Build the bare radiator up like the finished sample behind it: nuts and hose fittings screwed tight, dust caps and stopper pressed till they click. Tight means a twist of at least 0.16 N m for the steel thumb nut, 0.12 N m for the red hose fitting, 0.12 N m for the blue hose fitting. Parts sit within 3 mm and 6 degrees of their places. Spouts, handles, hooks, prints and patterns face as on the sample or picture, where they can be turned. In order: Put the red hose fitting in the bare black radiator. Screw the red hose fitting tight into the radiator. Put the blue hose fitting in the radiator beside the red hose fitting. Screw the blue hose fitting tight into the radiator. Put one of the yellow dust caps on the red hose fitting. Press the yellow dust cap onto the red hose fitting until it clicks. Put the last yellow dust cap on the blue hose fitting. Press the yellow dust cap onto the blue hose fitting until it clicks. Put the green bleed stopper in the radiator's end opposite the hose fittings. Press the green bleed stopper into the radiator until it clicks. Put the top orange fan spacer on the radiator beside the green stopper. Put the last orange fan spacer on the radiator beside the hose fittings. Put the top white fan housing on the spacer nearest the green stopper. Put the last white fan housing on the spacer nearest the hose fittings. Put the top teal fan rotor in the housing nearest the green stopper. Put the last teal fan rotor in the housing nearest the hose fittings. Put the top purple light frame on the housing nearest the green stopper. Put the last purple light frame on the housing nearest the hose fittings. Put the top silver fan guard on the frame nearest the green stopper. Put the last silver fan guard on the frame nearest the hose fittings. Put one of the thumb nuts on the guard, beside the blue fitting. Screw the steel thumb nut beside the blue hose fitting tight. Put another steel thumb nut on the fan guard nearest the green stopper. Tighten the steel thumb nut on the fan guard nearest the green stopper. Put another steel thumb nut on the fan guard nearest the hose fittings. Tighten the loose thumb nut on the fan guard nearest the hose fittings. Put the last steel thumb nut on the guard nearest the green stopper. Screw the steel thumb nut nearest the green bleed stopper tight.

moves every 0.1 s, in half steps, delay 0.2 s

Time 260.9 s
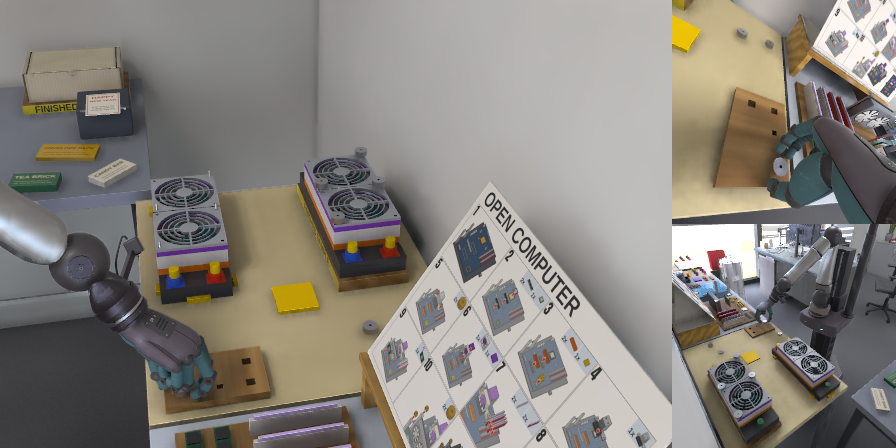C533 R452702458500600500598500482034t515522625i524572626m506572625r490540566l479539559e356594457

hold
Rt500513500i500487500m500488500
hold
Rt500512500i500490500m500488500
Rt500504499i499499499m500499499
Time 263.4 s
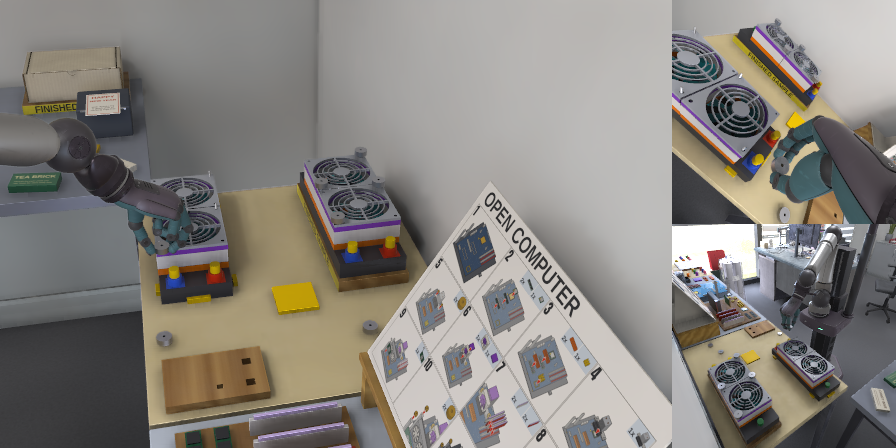C533 R436680515501600500590500543017t515531624i524562625m507563625r490542556l478542551e349595448

R491514530
R496510511502492499500
hold
hold
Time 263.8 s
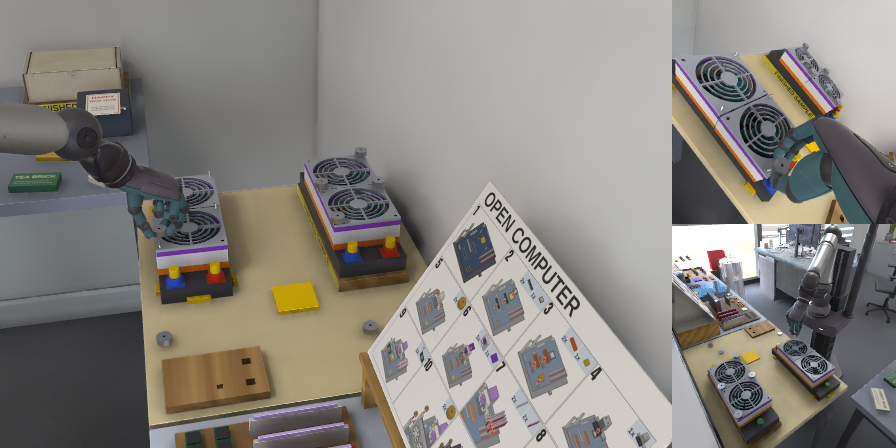C533 R433680525500600500583500556017t516531624i524562625m507563625r490542556l478542551e353594452

hold
R499506498501500502500
R498514497500498503500
R498520497
R498522497
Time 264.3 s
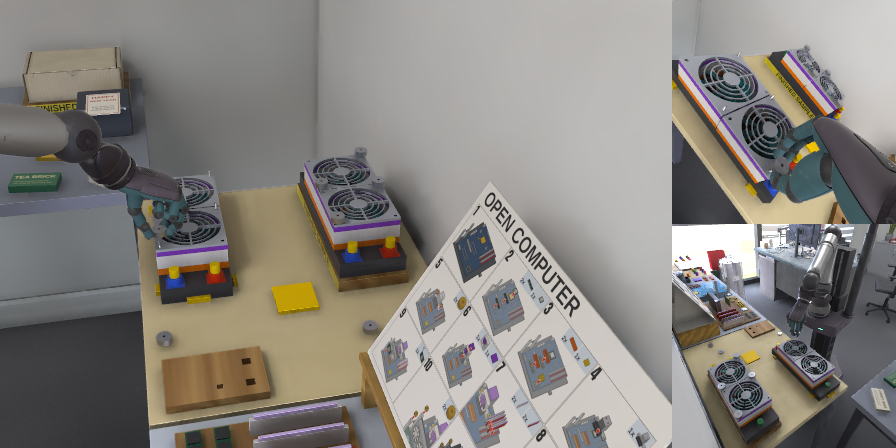C533 R433681526500600500582500557017t516531624i524562625m507563625r490542556l478542551e353594452

R499520496
R499518496
R500512497
hold
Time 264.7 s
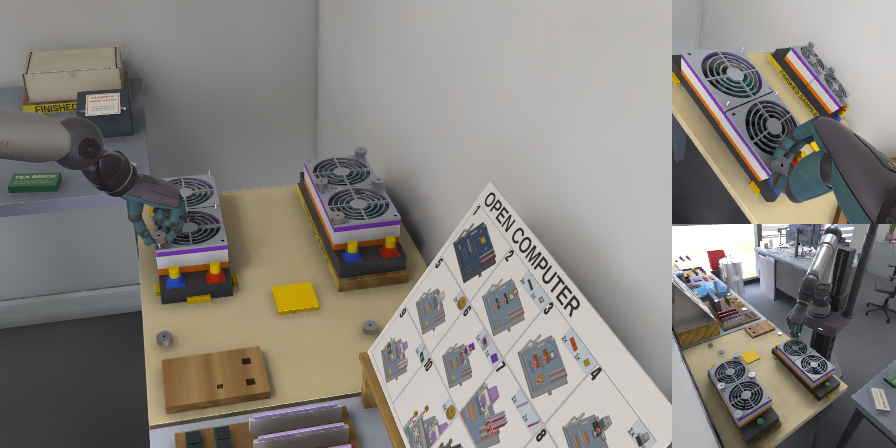C533 R432685526499600500582501558017t515531624i524562625m507563625r490542556l478542551e354594453

R499502498
hold
hold
R499502498500522500500
R499502498500546500500
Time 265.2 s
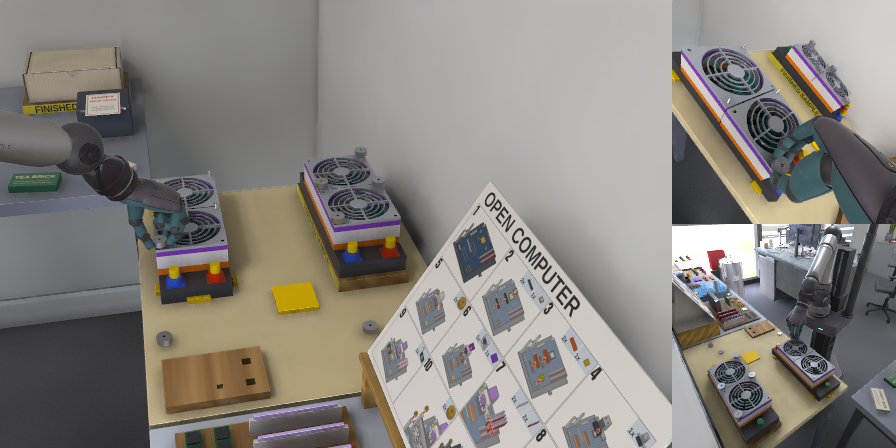C533 R433686526499600500582501557017t516531624i524562625m507563625r490542556l478542551e354594454

R499502498500570500500
R499502498500584500500
R499500498499592498500
R499500498499608498500t500511497r500501499
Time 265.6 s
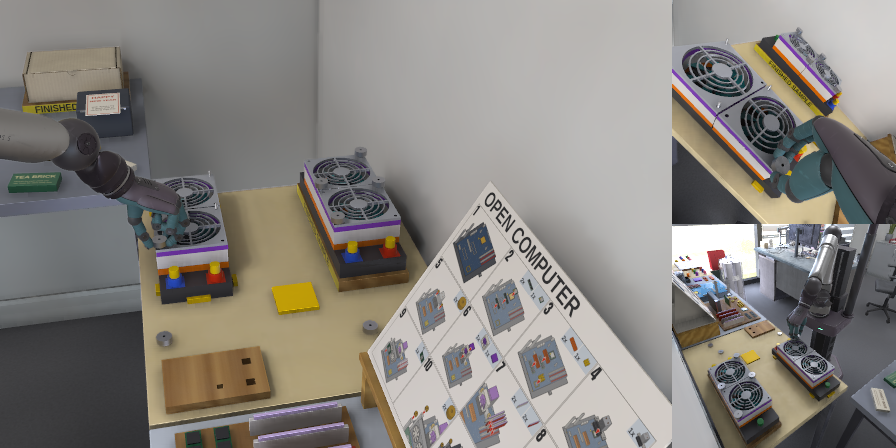C533 R432686526499600500589501545016t515531624i524562625m507564625r490542556l478542551e355594454

R500500497500622497500
R500502497500634497500
R500500497499640498500
R499500498497642500500e556528616
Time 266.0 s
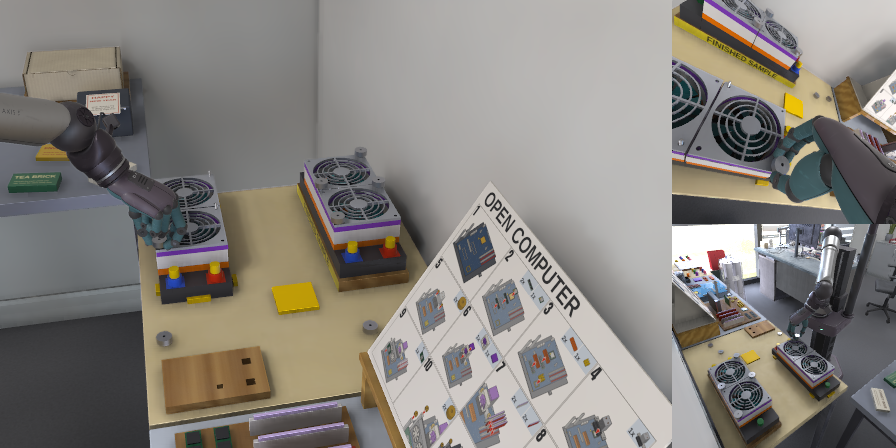C533 R433686526499600501599501485017t515532624i524562625m507564625r490543556l478542551e360594462

R498500497498644501500
R498500497498644501500
R498500497498642501500
R498500497498642501500
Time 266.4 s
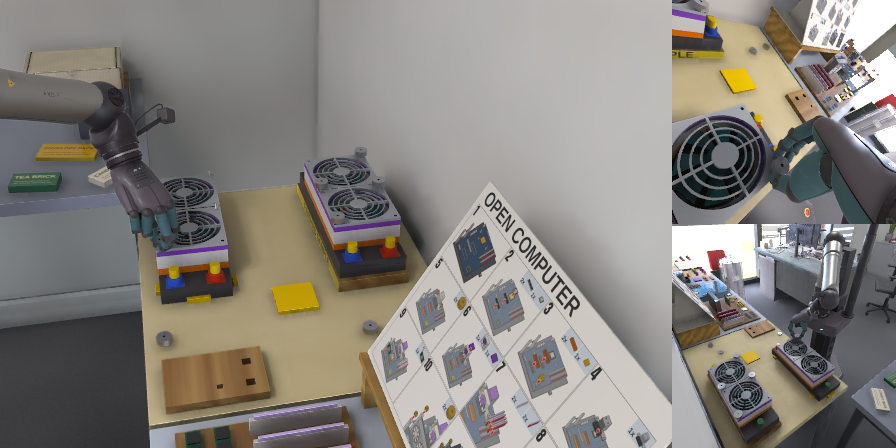C533 R433686526500600501559501419017t515531624i524562625m507564625r490543556l478542551e369598479

R498500497498640501500
R498500497498624501500
R496500498498600501500
R496500498500564500500
